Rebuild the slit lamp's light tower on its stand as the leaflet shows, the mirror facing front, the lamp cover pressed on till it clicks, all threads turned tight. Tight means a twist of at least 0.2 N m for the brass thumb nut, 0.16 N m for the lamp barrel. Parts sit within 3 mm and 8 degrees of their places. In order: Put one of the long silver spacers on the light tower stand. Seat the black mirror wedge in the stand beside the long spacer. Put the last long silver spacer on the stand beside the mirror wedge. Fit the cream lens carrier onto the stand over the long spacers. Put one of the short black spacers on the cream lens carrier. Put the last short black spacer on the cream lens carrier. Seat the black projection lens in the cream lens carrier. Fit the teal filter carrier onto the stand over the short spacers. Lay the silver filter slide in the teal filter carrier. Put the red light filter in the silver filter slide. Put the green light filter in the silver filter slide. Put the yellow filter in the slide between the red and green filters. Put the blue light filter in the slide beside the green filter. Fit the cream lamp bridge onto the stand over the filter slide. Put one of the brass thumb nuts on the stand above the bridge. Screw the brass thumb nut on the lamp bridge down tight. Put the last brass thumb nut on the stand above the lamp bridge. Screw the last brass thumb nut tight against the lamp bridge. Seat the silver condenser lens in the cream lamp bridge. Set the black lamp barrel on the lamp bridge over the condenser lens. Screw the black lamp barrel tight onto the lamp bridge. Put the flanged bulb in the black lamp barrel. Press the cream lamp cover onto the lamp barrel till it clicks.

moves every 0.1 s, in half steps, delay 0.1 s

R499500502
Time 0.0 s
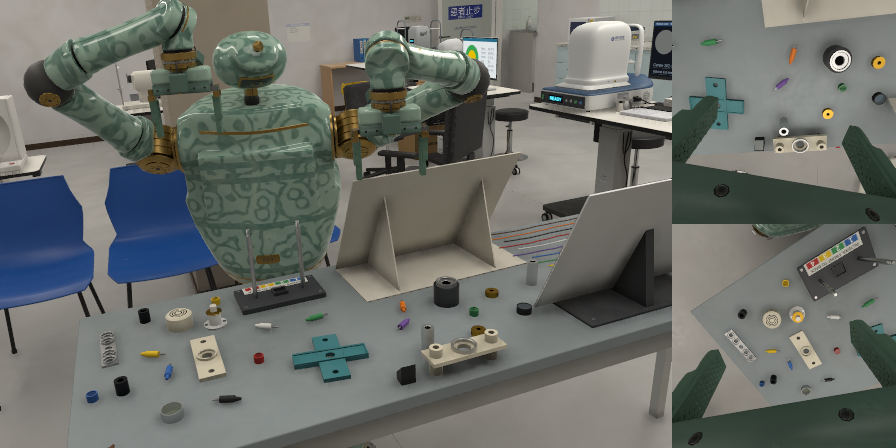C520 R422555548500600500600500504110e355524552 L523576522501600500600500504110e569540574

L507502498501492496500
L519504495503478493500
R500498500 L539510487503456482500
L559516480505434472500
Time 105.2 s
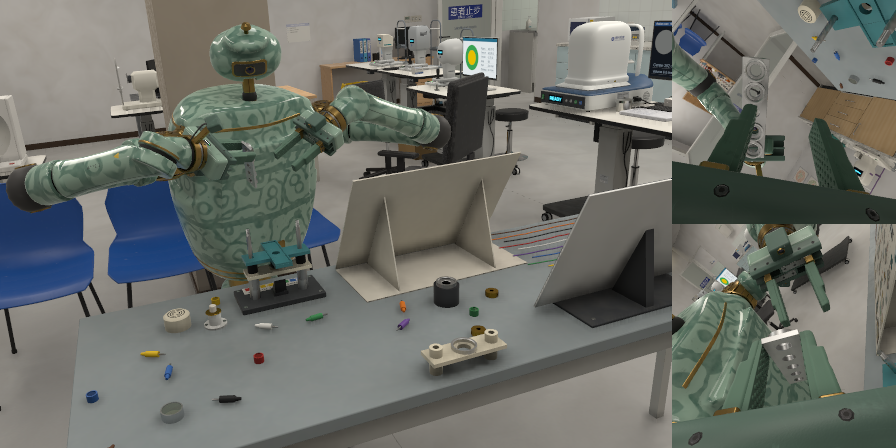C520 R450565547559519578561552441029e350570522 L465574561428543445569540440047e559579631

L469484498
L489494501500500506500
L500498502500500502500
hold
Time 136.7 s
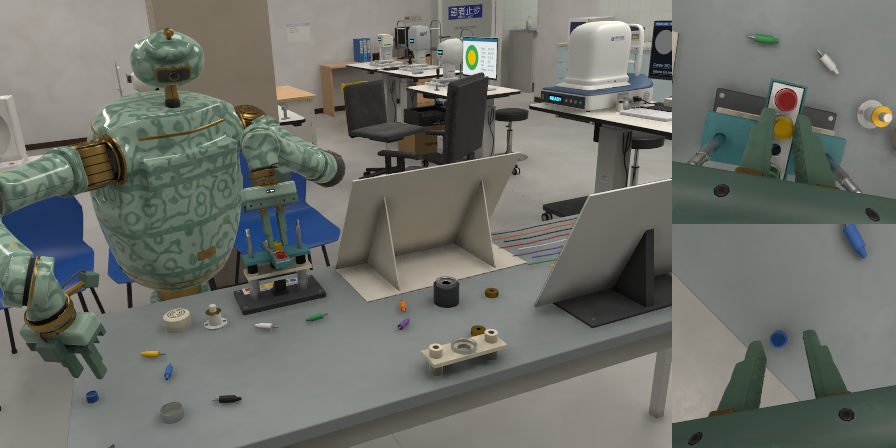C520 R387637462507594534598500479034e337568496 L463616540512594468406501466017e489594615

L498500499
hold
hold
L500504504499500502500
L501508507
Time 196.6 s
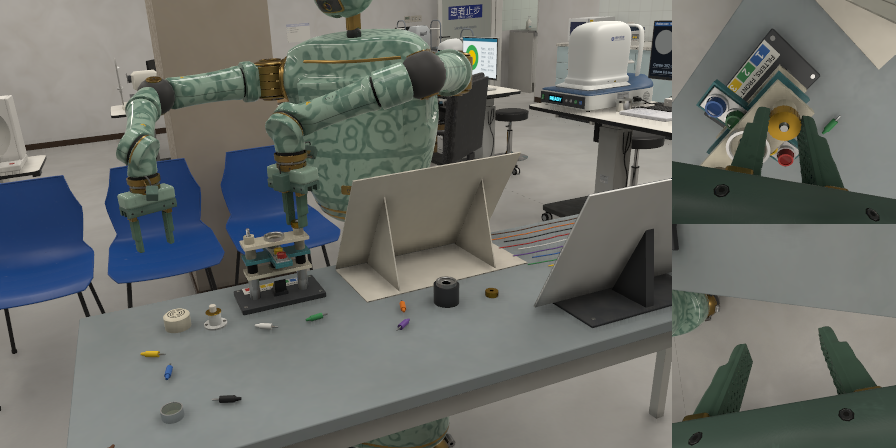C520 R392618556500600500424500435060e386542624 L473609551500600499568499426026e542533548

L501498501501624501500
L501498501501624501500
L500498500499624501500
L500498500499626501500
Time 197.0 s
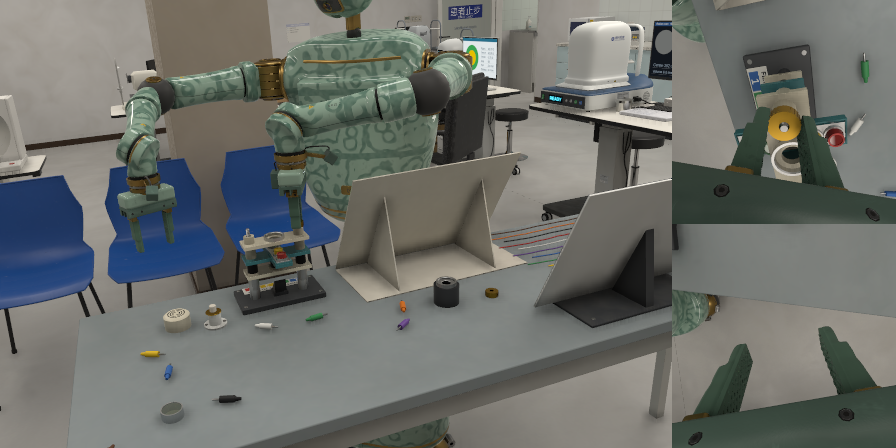C520 R392618556500600500424500435060e386542624 L473609552500600500484500401026e544542547

L500498500499626501500
L501498499499624501500
L501498499500624503500
L501498499500624503500
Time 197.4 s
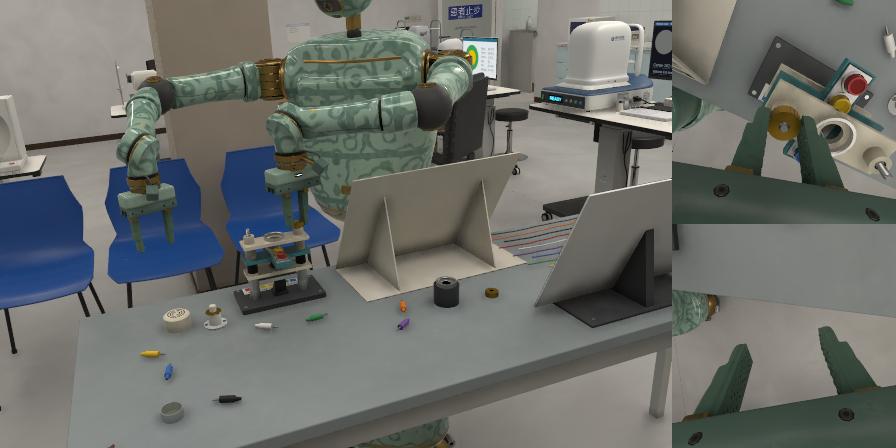C520 R392618556500600500424500435060e386542624 L473609552500600500413500451026e545549548

L500498500499624501500
L499498499497624503500
L499498499499624504500
L499498499500626503500
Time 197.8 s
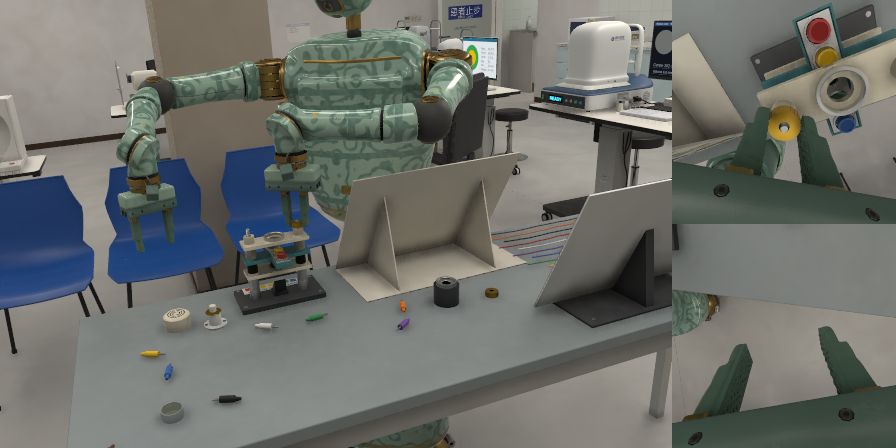C520 R392618556500600500424500435060e386542624 L473609552501600500407500537026e545556549

L499498499500626503500
L499498499500626503500
L499498499500624503500
L499498499500616503500
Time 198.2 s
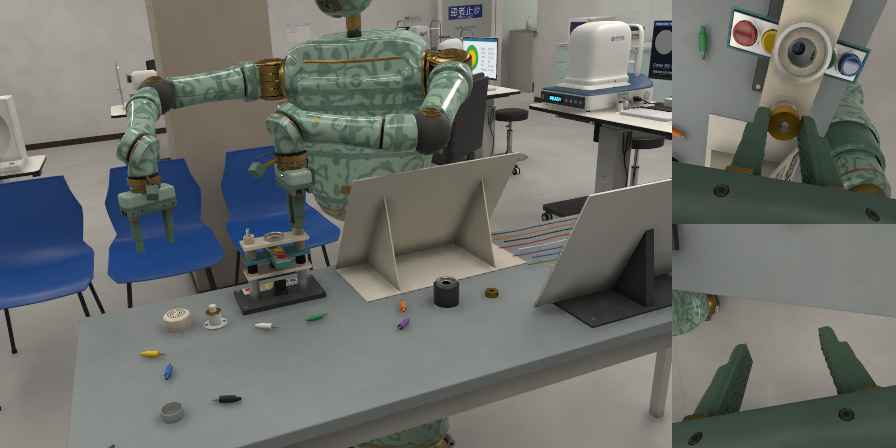C520 R392618556500600500424500435060e386542624 L473609552501600500472500596026e545562550

L499498499500576503500e499526510
hold
hold
hold
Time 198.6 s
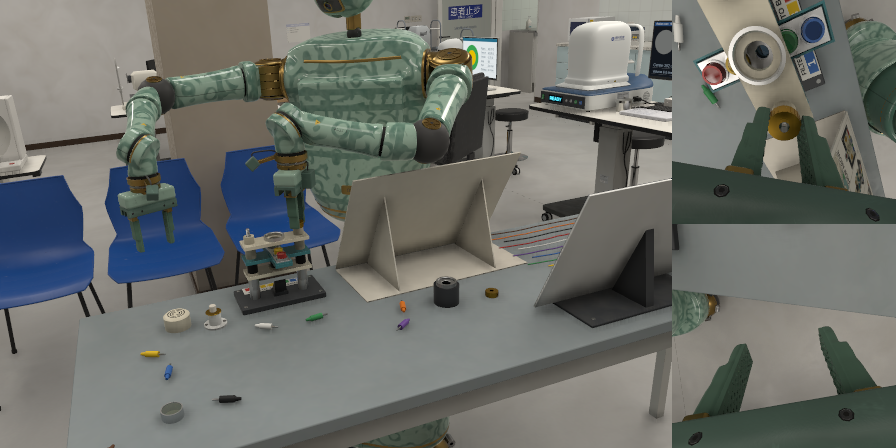C520 R392618556500600500424500435060e386542624 L473609552500600500528499596026e544567552

L499498499500500500510
L499498499500500500509
L499498501
hold
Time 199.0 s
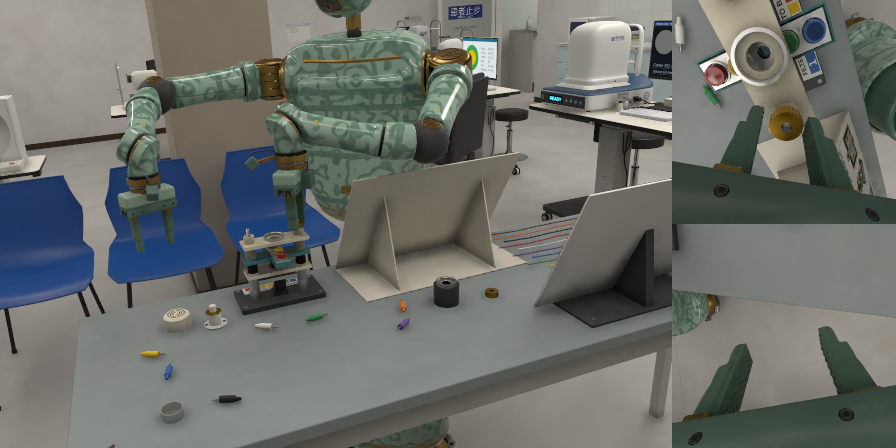C520 R392618555500600500424500435060e386542624 L473609551501600500528499596036e544566552

L500500503500474500500
L501500501500430500500
L501500501500396500500
L501498501500384500500
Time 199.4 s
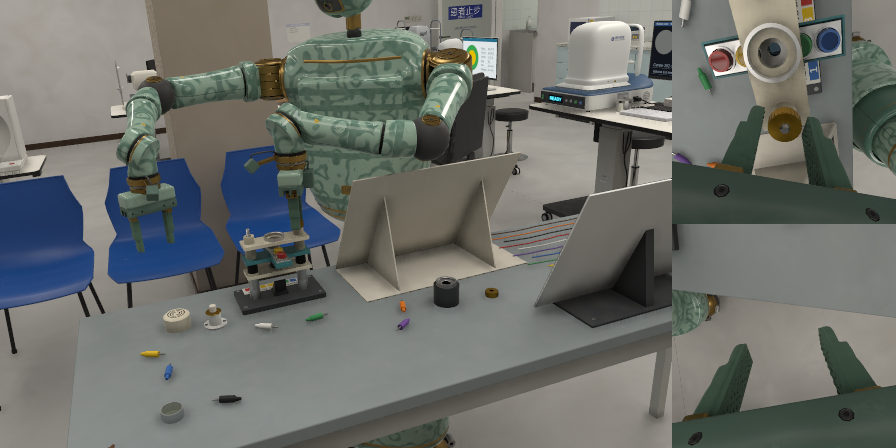C520 R392618556500600500424500435060e386542624 L473609552500600500496500600035e544565551

L501498501500384500500
L499498501500384500500
L499498501500384500500
L501498501501384499500e500476494
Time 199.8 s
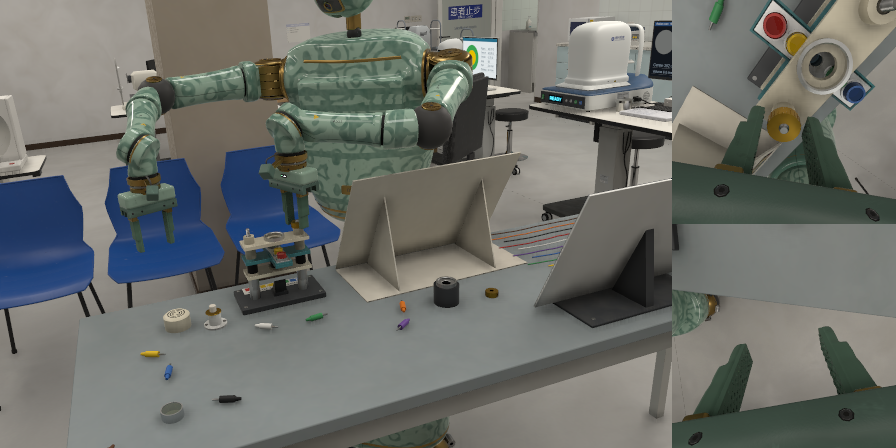C520 R392618556500600500424500435060e386542624 L473609552500600500423500564035e545558549

L501498501503384500500
L501500501500384500500
L500498500500384500500
L501498501501384499500
